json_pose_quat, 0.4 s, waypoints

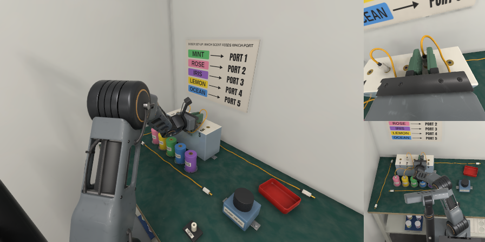R 585 285 185, 100 1 -10, 1 -100 0, 14. Base. Camera 94 -205 530, 55 69 -47, 78 -63 -2
{"arm": {"position": [0.585, 0.285, 0.185], "rotation": [0.004, -0.741, -0.003, -0.671], "gripper": 0.014}, "base": [0.000, 0.000, 0.000]}

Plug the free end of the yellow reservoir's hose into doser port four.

{"arm": {"position": [0.585, 0.285, 0.175], "rotation": [0.004, -0.743, -0.003, -0.669], "gripper": 0.000}, "base": [0.000, 0.000, 0.001]}
